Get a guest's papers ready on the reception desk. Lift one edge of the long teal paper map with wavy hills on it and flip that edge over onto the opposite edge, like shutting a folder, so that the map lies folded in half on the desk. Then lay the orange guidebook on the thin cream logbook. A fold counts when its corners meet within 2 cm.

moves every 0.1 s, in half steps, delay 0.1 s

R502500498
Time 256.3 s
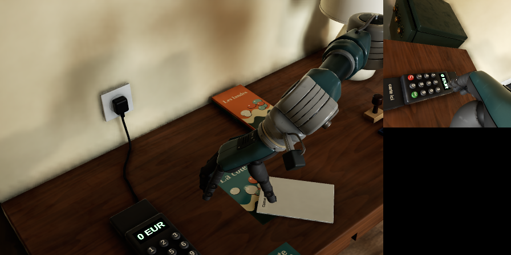C538 R511664404501600500401501515096t515488623i521606624m504606625r487607622l472604602e582624470

hold
R504500494498500498500
R507502489492502497500
R511506483488502495500e502500504
R512510479481504491500e505498508
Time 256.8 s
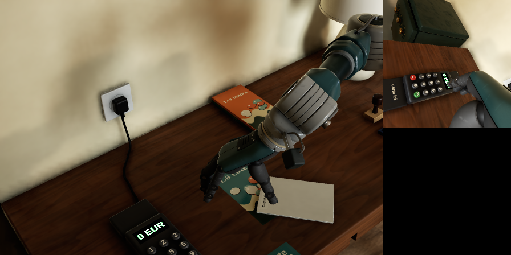C538 R512665403503600496401503515096t515488623i521606624m504606625r487607622l472604602e582625470

R514510475475506490500e502502506
R518510471469508486500
R521510464465510483500
R525510458460512479500
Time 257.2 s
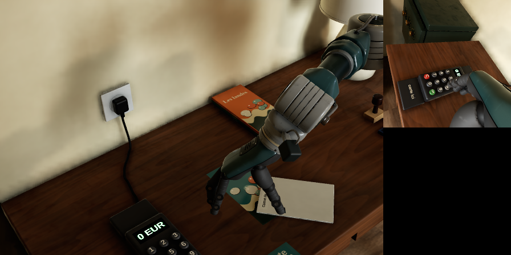C538 R515667397510597478403514518096t515488623i521606624m504606625r487607622l472604602e583625472

R527502454454516475500
R529496452450520472500
R526488450445524468500
R524482450441528464500e510452523
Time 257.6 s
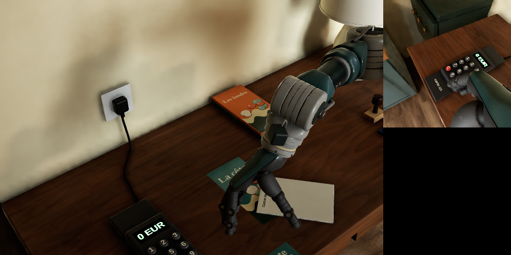C538 R521666387521582447410538521096t515488623i521606624m504606625r487607622l472604602e584633473

R521472452439532460500
R511456461437538457500
R507454461432540449500
R496442470430544445500e512478521
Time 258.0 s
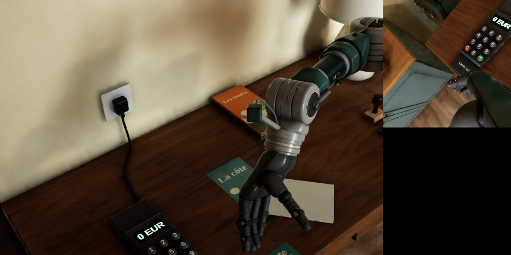C538 R524659377523544413430570517096t515488623i521606624m504606625r487607622l472604602e585630476

R486436479429548441500
R471428494429552439500
R462434507427552433500e511498519
R448436524427554429500e514480521
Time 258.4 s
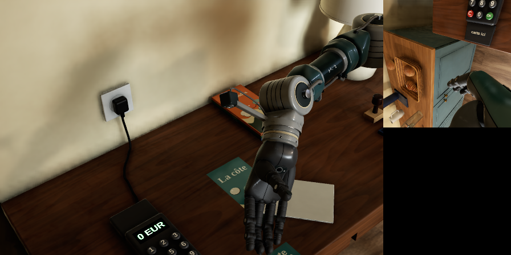C538 R519644373497491400468595493096t515488623i521606624m504606625r487607622l472604602e588630480

R437440541426556425500e514486521
R432456555426554421500e513506519
R427468572424556419500e516508521
R426484584424556417500e513506519
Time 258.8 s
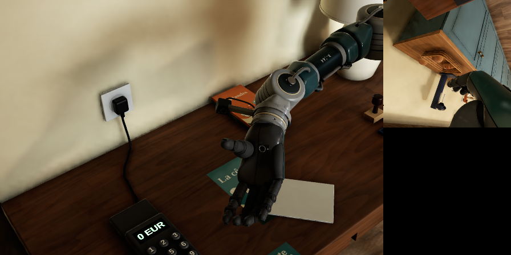C538 R501631386440459431511581442096t515488623i521606624m504606625r487607622l472604602e592627485

R429502593424556417500e515508519
R433520601426556419500e515506519
R444538604426556419500
R455554604426556419500
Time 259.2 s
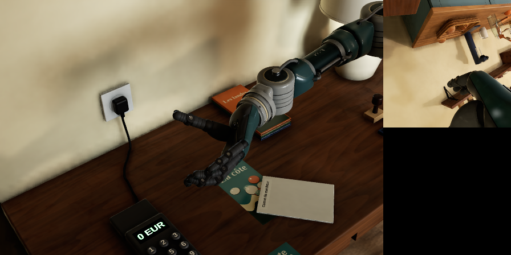C538 R487634405406477475515538409096t515488623i521606624m504606625r487607622l472604602e594627488

R467564603426556421500
R483574598428554423500
R497580590430554427500e517506517
R510584581435552431500e515510515
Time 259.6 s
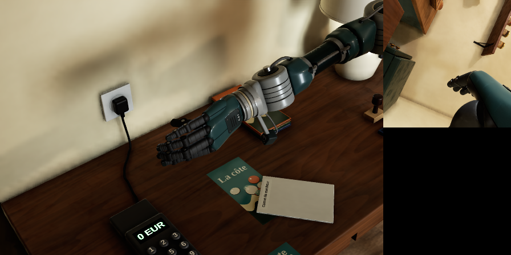C538 R481650428405529512484487402096t515488623i521606624m504606625r487607622l472604602e597628491

R522584575437554430500
R534574580439558432500
R545554587445562438500e524490522
R553534590454562447500e532488528
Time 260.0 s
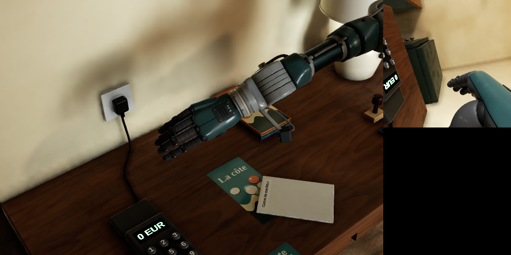C538 R488669447443580520432468434096t515488623i521606624m504606625r487607622l472604602e603629496

R554518584463558457500e530488526
R555510572467552462500e528490524
R555510560471548464500
R554508550476544468500
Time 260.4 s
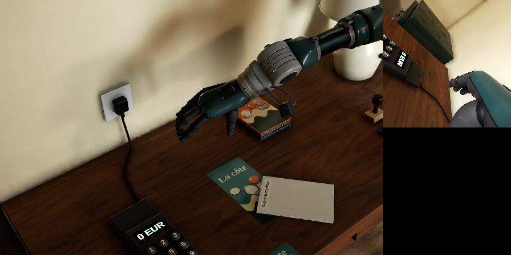C538 R499673461471595515408477468096t515488623i521606624m504606625r487607622l472604602e608627500

R549506540480538473500
R545502533482532477500
R540500525485528481500
R533498518489522485500
